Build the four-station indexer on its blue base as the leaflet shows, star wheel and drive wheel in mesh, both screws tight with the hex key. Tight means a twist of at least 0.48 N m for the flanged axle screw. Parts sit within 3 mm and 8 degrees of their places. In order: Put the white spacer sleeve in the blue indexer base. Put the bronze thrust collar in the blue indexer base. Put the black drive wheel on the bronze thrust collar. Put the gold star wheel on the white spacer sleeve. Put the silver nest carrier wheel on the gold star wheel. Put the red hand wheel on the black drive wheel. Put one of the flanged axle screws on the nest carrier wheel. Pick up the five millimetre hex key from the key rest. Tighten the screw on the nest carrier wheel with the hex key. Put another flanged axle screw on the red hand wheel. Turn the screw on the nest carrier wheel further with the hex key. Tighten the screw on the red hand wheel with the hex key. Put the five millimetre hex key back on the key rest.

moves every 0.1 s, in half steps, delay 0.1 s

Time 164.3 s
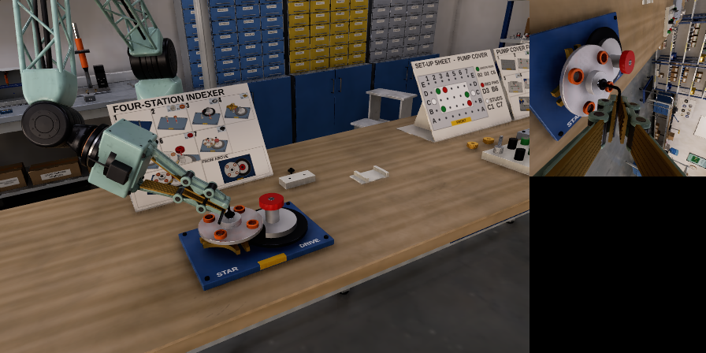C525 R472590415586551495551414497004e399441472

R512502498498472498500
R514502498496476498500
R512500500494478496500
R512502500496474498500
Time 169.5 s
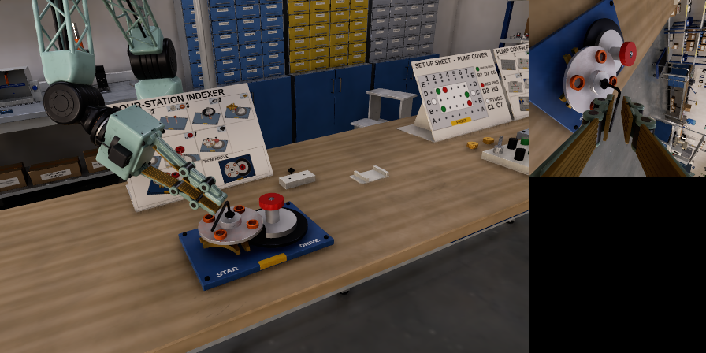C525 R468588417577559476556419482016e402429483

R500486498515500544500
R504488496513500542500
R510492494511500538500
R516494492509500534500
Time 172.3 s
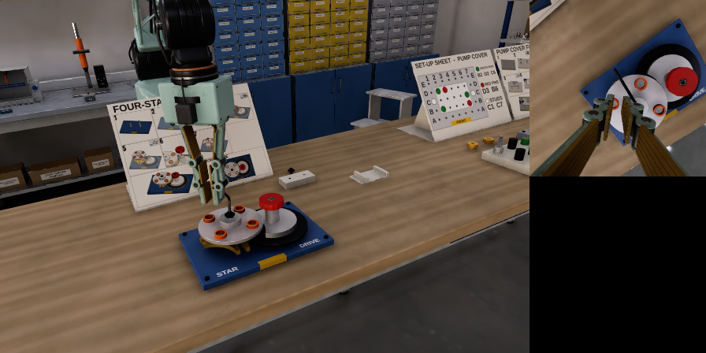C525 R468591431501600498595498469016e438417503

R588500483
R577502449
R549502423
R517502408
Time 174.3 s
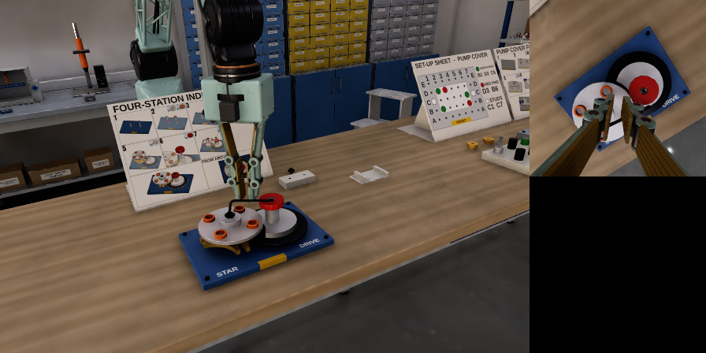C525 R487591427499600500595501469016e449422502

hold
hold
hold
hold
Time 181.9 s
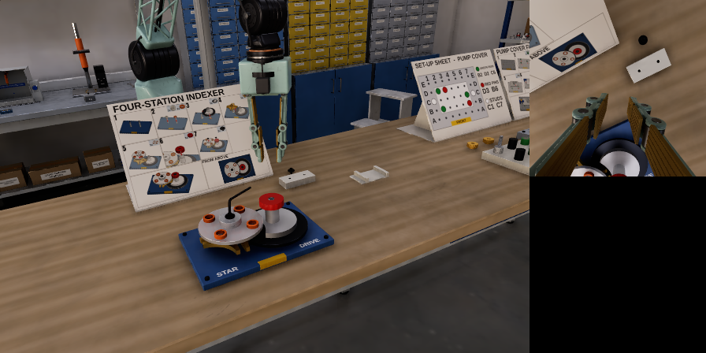C525 R500592486499600499599501485038e459407533

R549548593502492498500
R547548591504492498500
R543544585504492498500
R533532566504494498500
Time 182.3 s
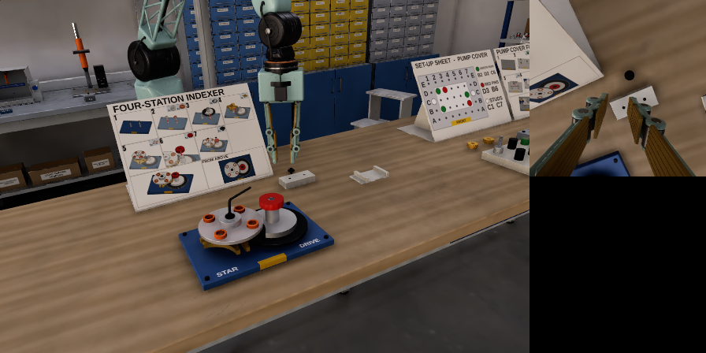C525 R510602506499600498600501491038e472410539

R521522544504496496500
R510510520
R504504506
hold
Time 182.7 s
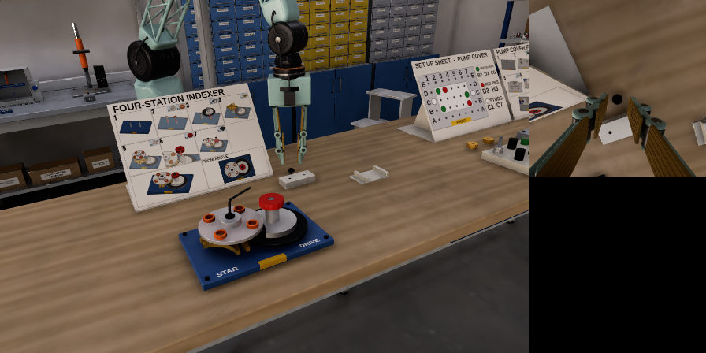C525 R515607516500600499600500495038e479413542

hold
hold
R500504500500500500480
R500508500
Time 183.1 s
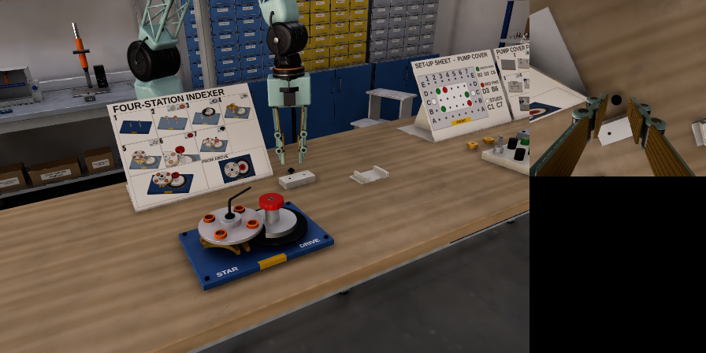C525 R515607516500600500600500495038e479413542

R498516498
R498522498
R498524498
R500520498
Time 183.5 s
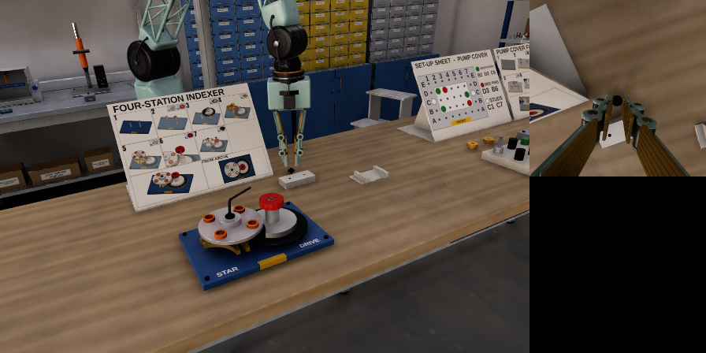C525 R514610516500600500600500495018e481415540

R500514498
R500510500
hold
hold
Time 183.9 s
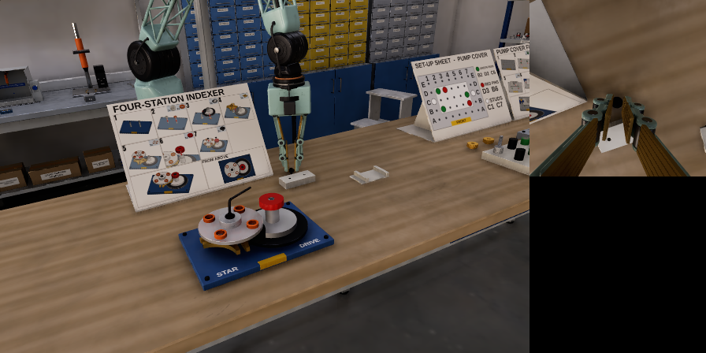C525 R514613515500600500600500495018e483417538

hold
R500500500500500500482
hold
hold
hold
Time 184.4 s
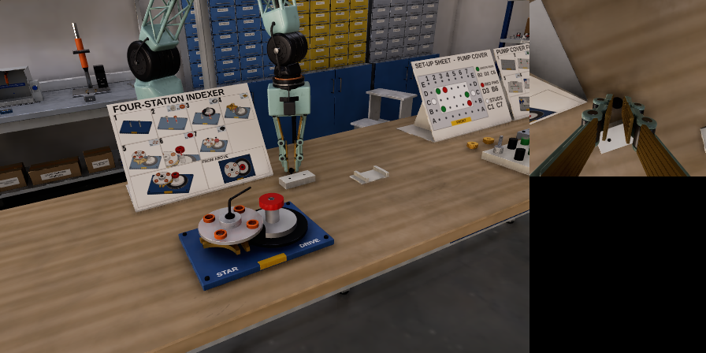C525 R514614515500600500600500495015e483417538

hold
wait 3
R500490500
R500476498
R498456490
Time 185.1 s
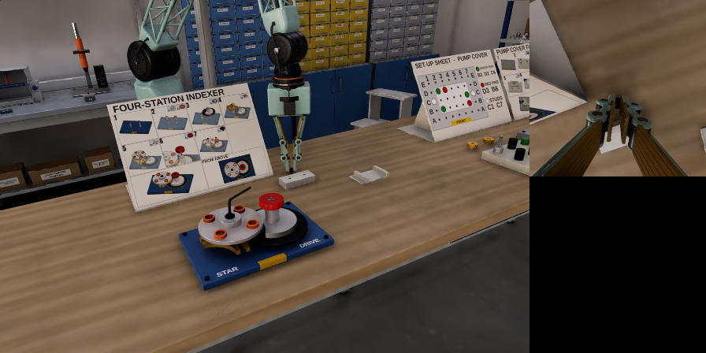C525 R514613515500600500600500495008e483417538

R496446476
R489444450
R485452424
R483458404
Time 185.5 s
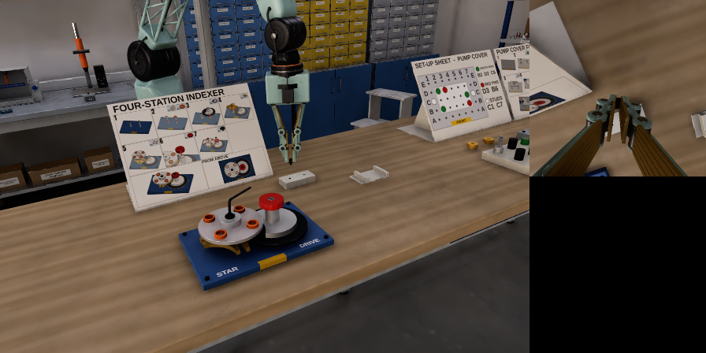C525 R513603510501600500600499495008e475411540

R482462394
R480464392
R478466392
R478464392
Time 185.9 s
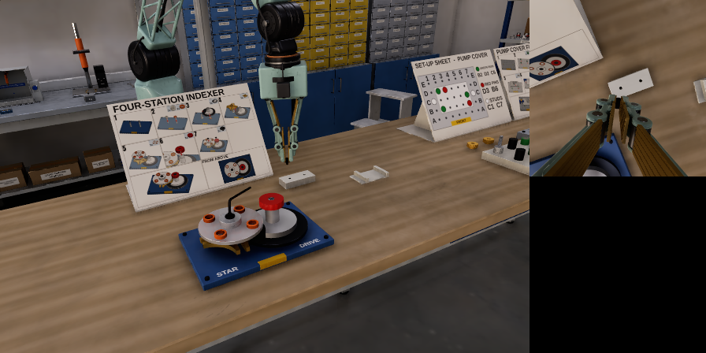C525 R510595490501600502600499495008e465409533

R480464392
R480464392
R480468390
R480474390
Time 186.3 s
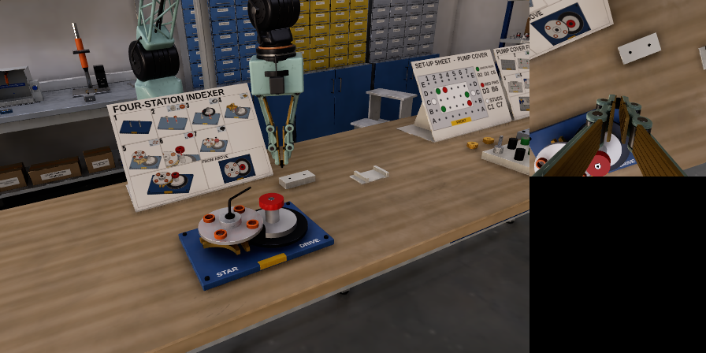C525 R506587468501600502600499495008e458410525

R480486390
R480500392
R480510396
R485518416
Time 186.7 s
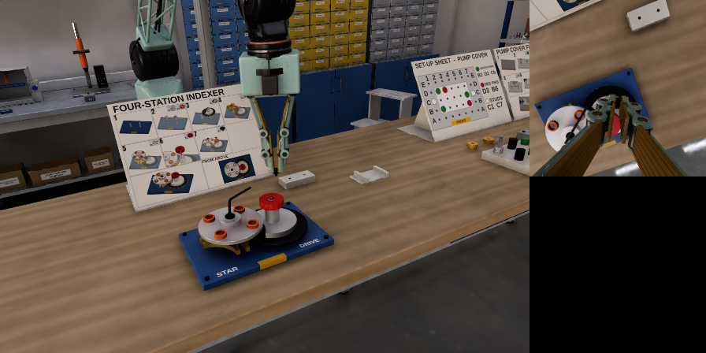C525 R502583446501600502600500495008e455415514

R489518442
R494516470
R498510488
hold
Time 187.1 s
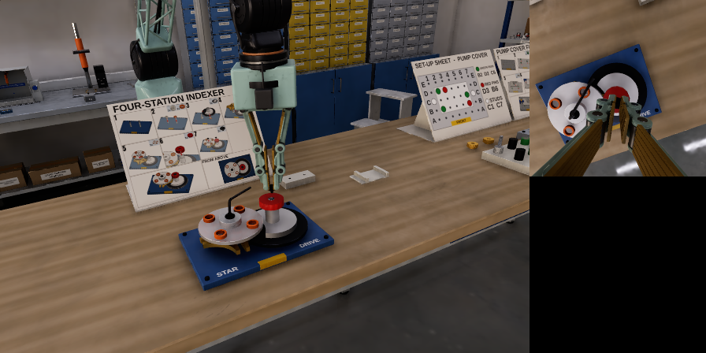C525 R499586433500600501600500495008e454421506

hold
hold
R500504500
R500508500
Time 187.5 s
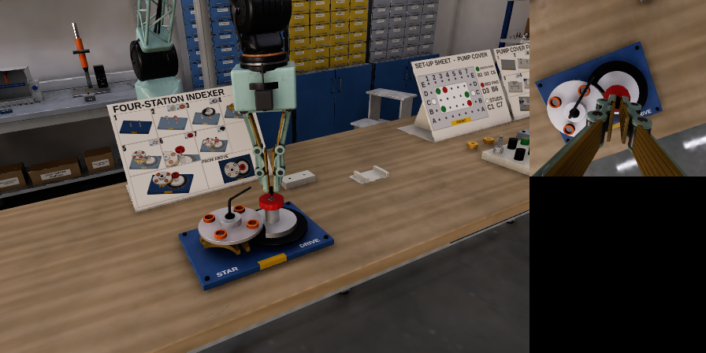C525 R499587433500600500600500495008e454421506

R500512500
R498512500
R498510500
R500510500
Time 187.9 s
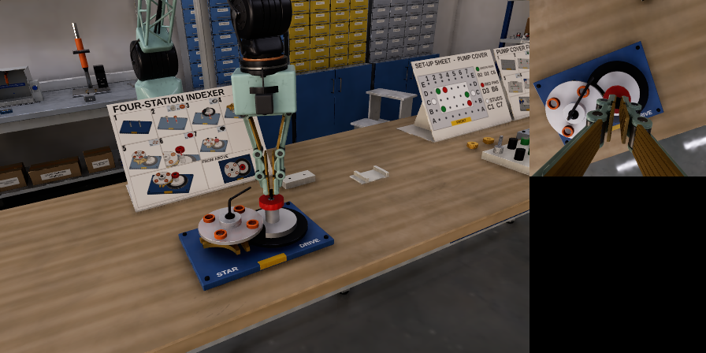C525 R499589433500600500600500495008e455422505

hold
R500506500
hold
hold
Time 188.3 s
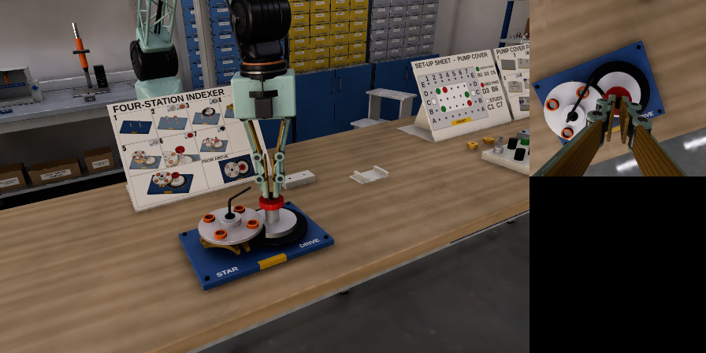C525 R499590433500600500600500495008e455423505

R502500500500534500500
R502500500500568500500
R502500500500586500500
R502500498500586500500
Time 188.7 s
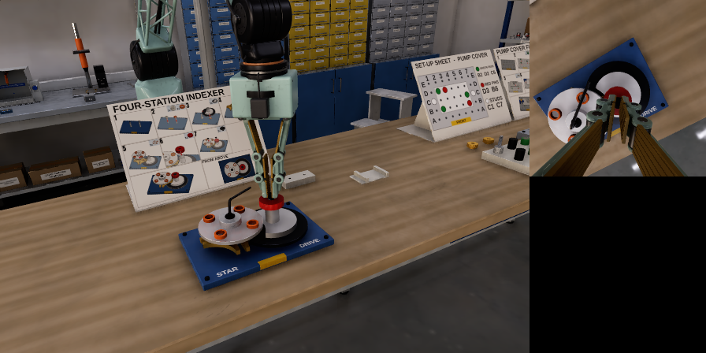C525 R499590433500600500596500472008e455423505

R502500498500586498500
R502500498500586498500
R502500500498588498500
R502500498498586500500
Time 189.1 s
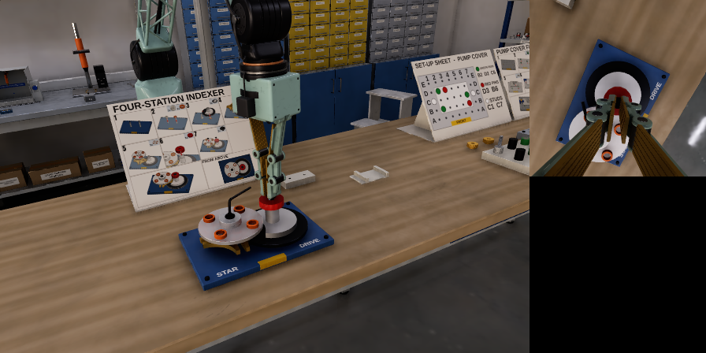C525 R498591433500600500562500422008e455423504

R502500498500564500500
R502500498502532498500
hold
hold
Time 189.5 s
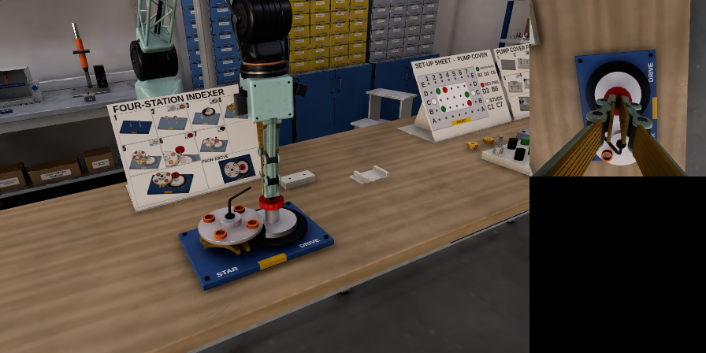C525 R498591433500600501522501402008e455423504

R502500498498500500510
hold
hold
hold
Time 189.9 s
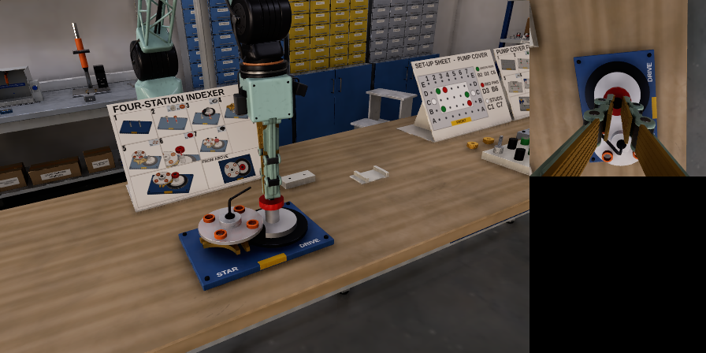C525 R499591433500600500521500402018e455423505

R500498500500498500500
R498490500500494500500
R498482500500488500506
R496476500498470500500
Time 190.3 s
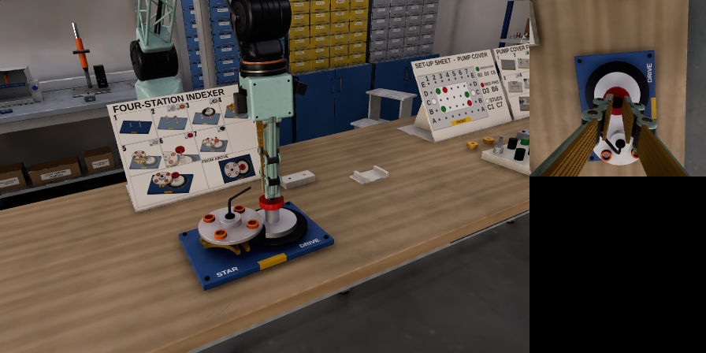C525 R499589432500600500524500403018e455423505

R494474498498452502500
R490478498498434502500
R488482496498424502500
R486484496498420504500
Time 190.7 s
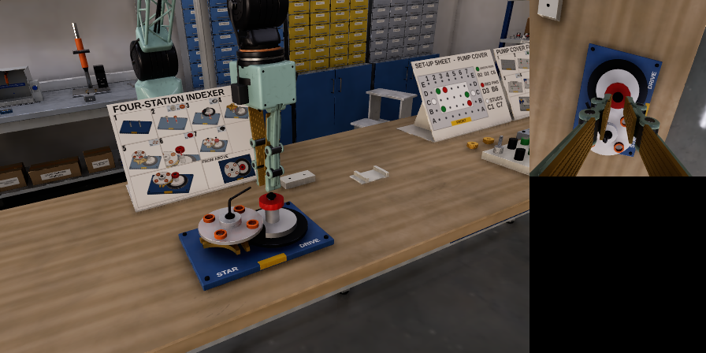C525 R497585432500600498558499419024e453420507

R488482496498420504500
R488484498498422504500
R488484498500422504500
R488486496500420506500
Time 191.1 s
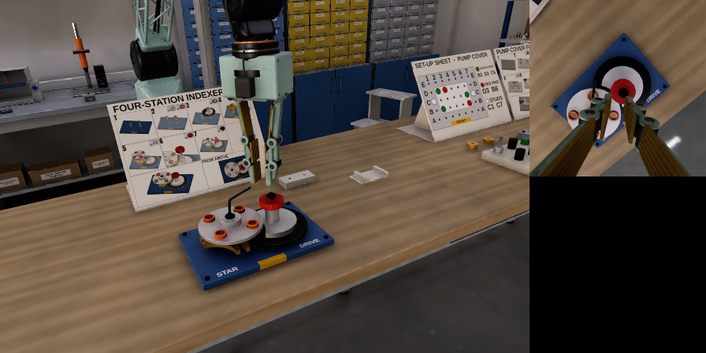C525 R494581432499600497593499463024e451417509

R486486494498420506500
R484492496498420506500
R480494496498420506500
R482498494500422506500
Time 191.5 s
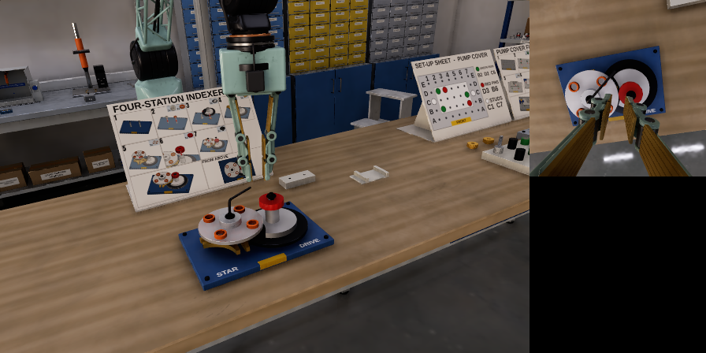C525 R492579431498600495598503520024e450415511

R480500494500422506500
R480500494500420506500
R480500494500420506500
R480500496500420508500
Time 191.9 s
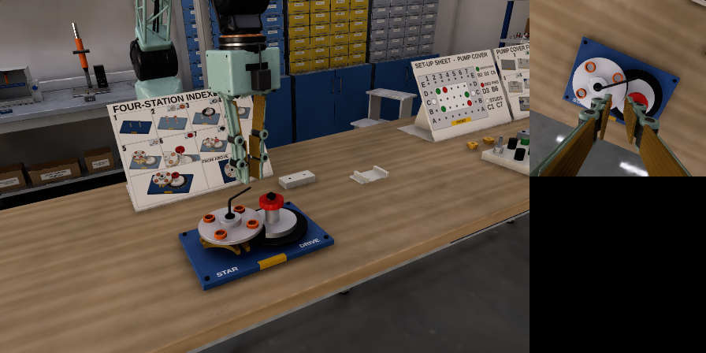C525 R487579429498600493571506570024e448414511

R480502496500422508500
R480500494500422508500
R480498494500422508500
R482500494500420508500
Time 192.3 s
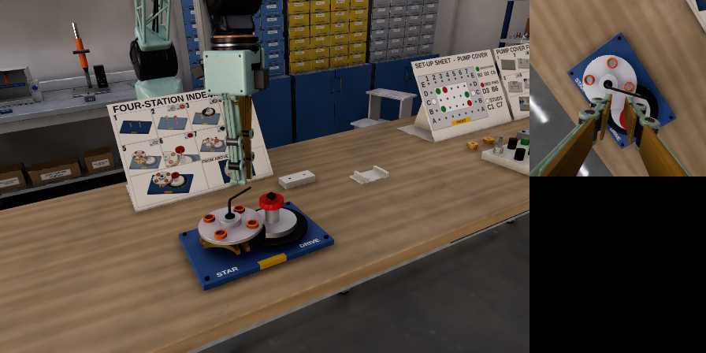C525 R483579428497600492522509597024e446414511

R482502494500420510500
R484506496500422510500
R490512498500422510500
R494516498500420510500
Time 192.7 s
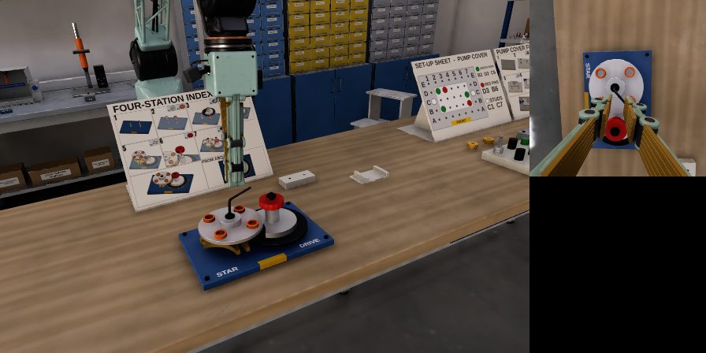C525 R480579428496599490465508593024e444413511

R496518498500422510500
R498520500500424510500
R498518500500432510500
R498514500502448508500
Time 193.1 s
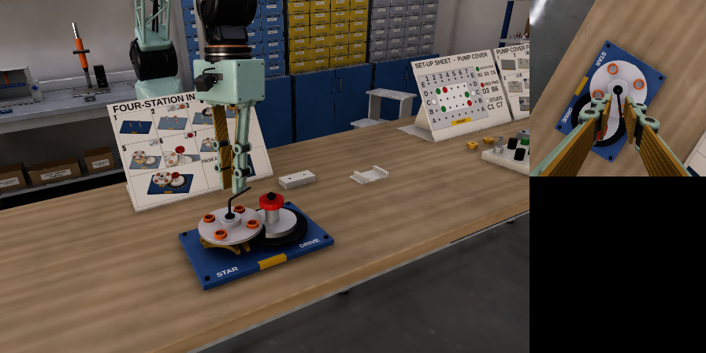C525 R479583427495599488420503560024e445414510

R498508500502468504500
R498504500500486502500
hold
hold
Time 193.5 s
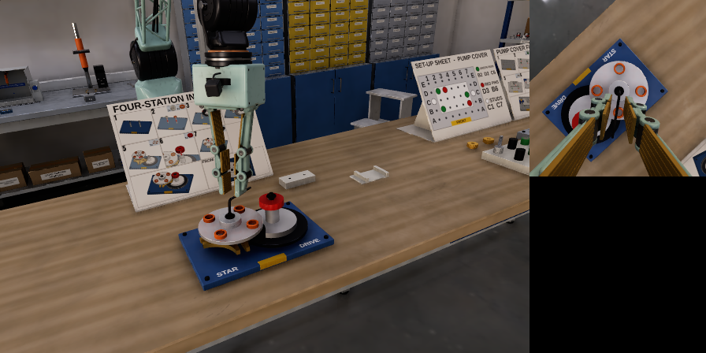C525 R479585427494599487409500542024e446415509

R500500498500500500500
hold
hold
R500502500500500500496
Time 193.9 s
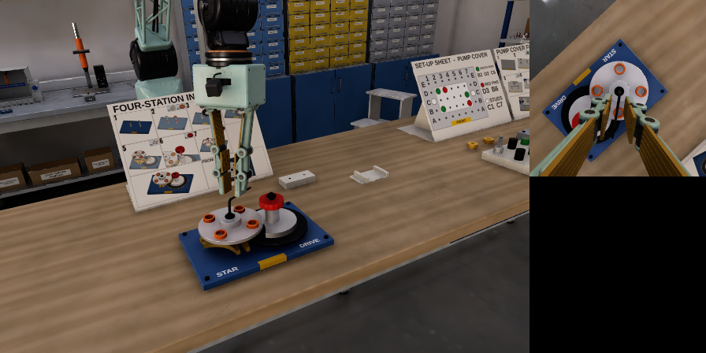C525 R479585427494599487409500542024e446415509

R500508500
R500516500
R500520498498502500500
R498522498
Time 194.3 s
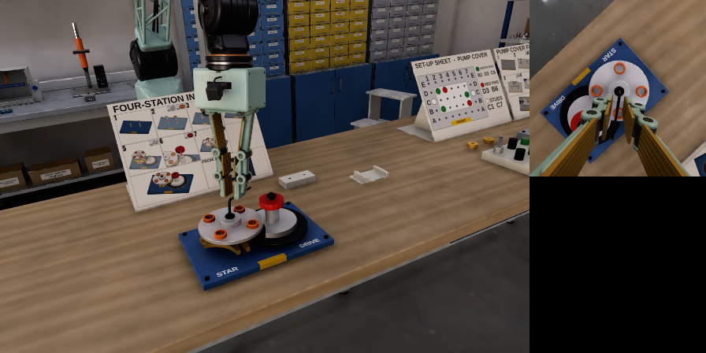C525 R479587427494599487409500542020e446416509

R498520498
R498516498
R500512498500500500480
hold
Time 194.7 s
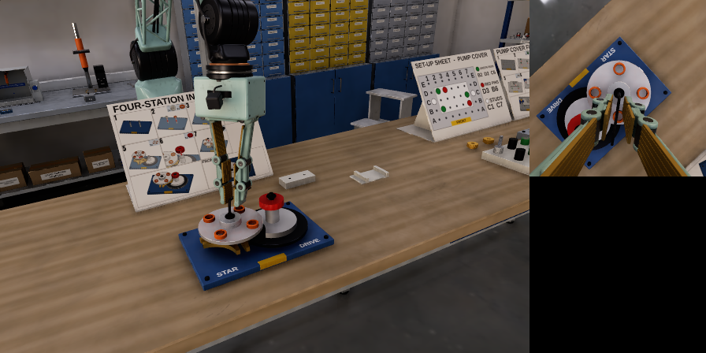C525 R478591427494599487410500543020e447418507

hold
hold
hold
hold
hold
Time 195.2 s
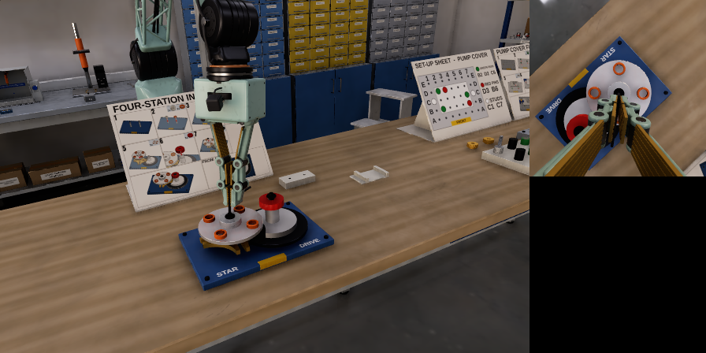C525 R478591427494599487410500543004e447418506

R500500500502500498500
R500500498506500498500
R500500496510500496500
R498500494514502494500
R498500494512508492500
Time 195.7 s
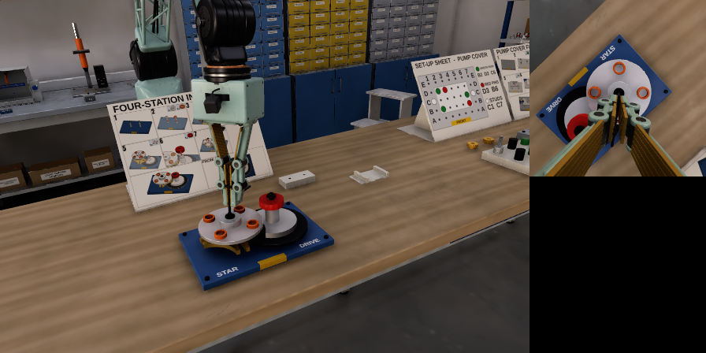C525 R478591426495600492410499543004e446419504

R500502494508516492500
R502502494504528496500
R504502494500538498500
R506502494500544500500
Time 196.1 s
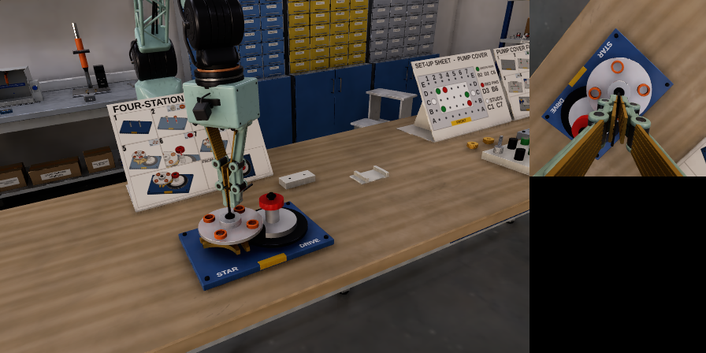C525 R478591425500600500415500553004e444422500

R506502494498546498500
R504502494498546498500
R504502494498546498500
R504502494498548500500
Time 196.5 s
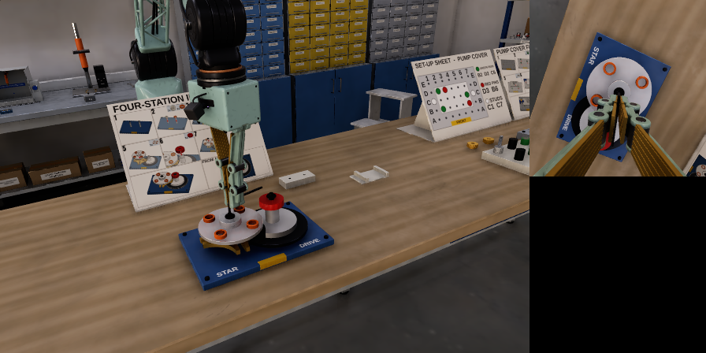C525 R479591424500600501437499577004e444423499

R504502494498548500500
R502502494498546498500
R502502494498546498500
R502502494500544498500
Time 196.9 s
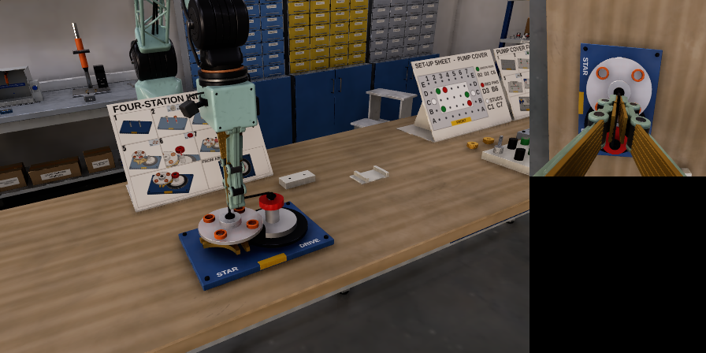C525 R480591423500600500466500594004e445423499

R502502494500540500500
R500502494498530500500
R500502496498520500500
R500502498498510500500
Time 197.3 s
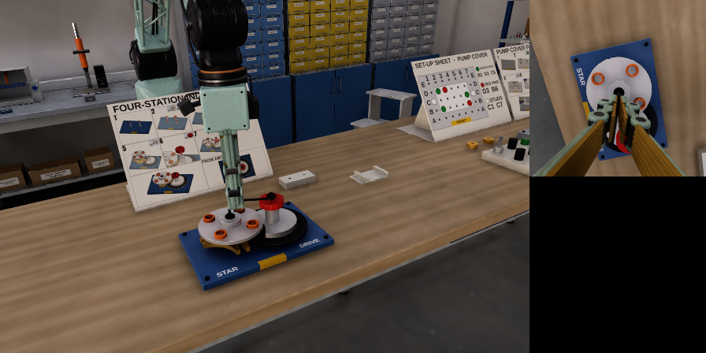C525 R480591422500600500493500600004e445424498

R500502498500504498500
hold
hold
R502502498498506502500
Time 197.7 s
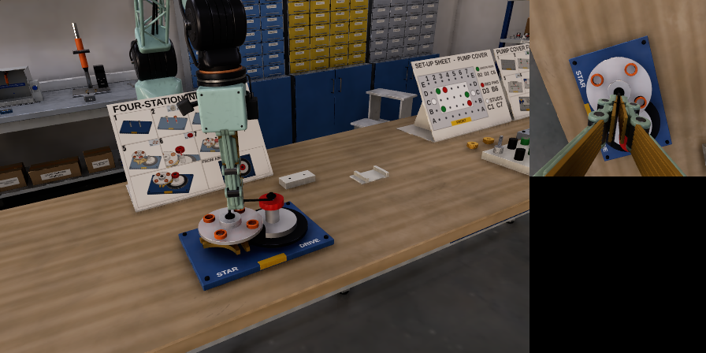C525 R480591422501600500497500600004e444424498

R500502498498514502500
R500502496500526500500
R500502494500536498500
R500502494500544498500
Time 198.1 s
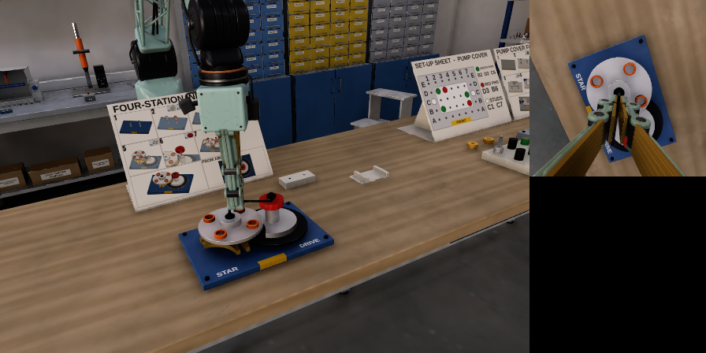C525 R480591422500600500507500600004e445424498

R500502494498548500500
R498502494500548500500
R498502494500544500500
R498504494500536500500
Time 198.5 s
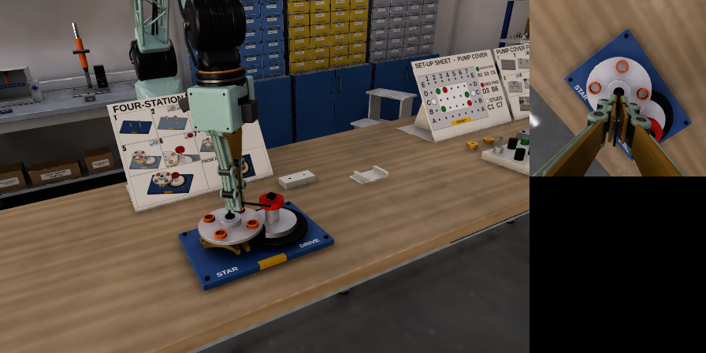C525 R480591421500600500536500593006e444424498

R500504496500526500500
R500504496
hold
R500504496500506500500
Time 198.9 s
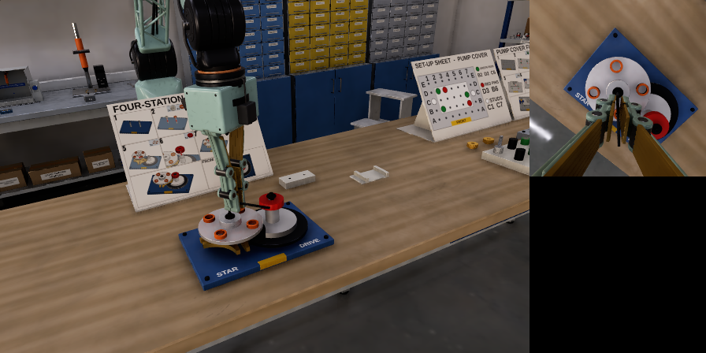C525 R480591420501600500550500586009e444424498

hold
hold
R500504496500496502500
R500504498500488502500
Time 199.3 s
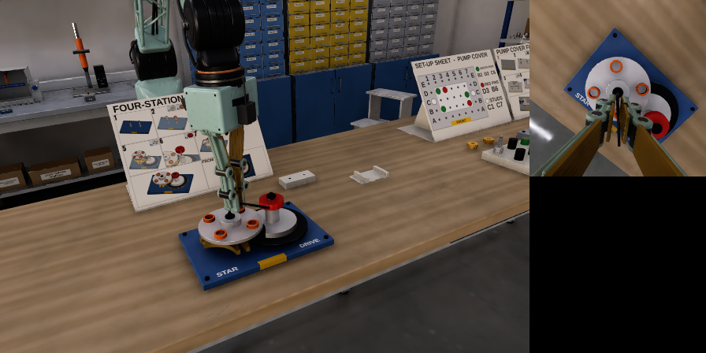C525 R480591420501600500551500586009e444424498

R500504500500480500500
R500504500500474500500
R502504502500472500500
R502502502500474500500
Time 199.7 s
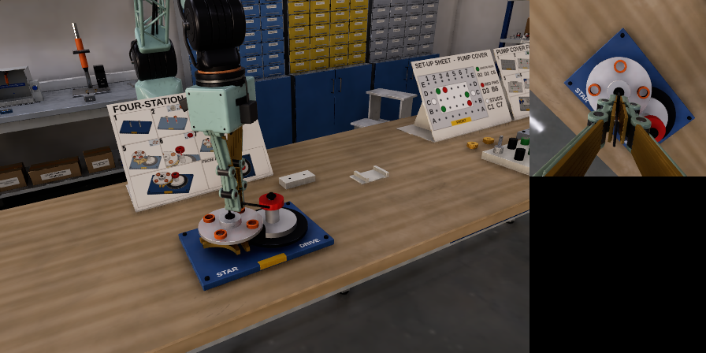C525 R480591421501600499537500593004e444424498

R502502502500476500500
R500502502500478500500
R500502502500486500500
R500502500
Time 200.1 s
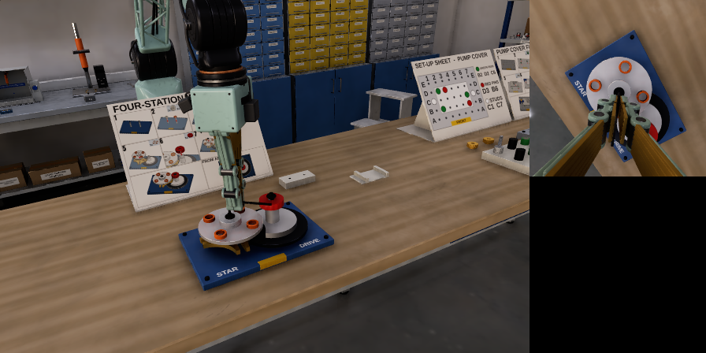C525 R480591421500600500520500598004e445424498

hold
hold
R500498500
R500492500
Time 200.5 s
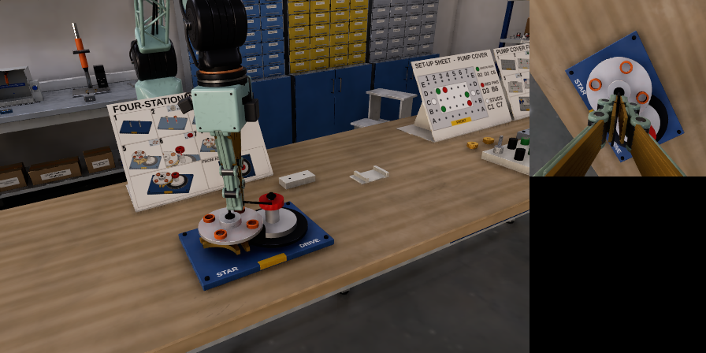C525 R480591421500600500518500598004e445424498

R502484500
R504478500500504500500
R508480502500520500500
R514484504502538500500
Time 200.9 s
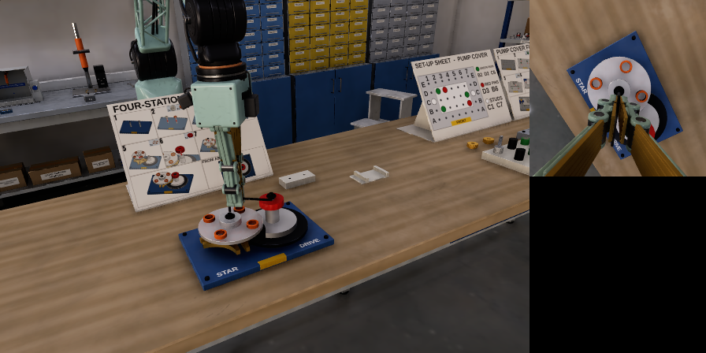C525 R480588421500600499519500598004e444422499

R520488504502554500500
R522490506502564500500
R524490506500568500500
R524490508500568500500
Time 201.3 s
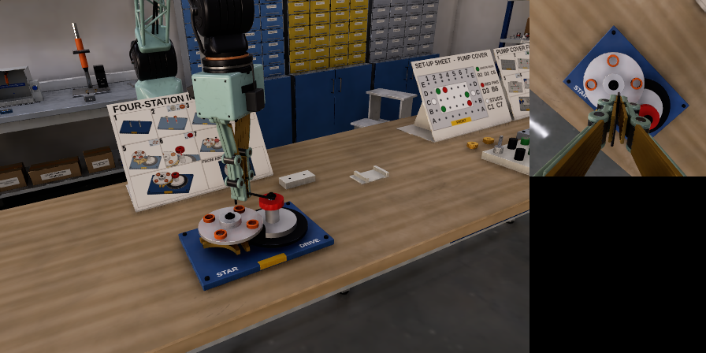C525 R484585422500600500552500585004e446422501

R522490508500568500500
R520492508500568500500
R520494510500568498500
R522496512502568498500
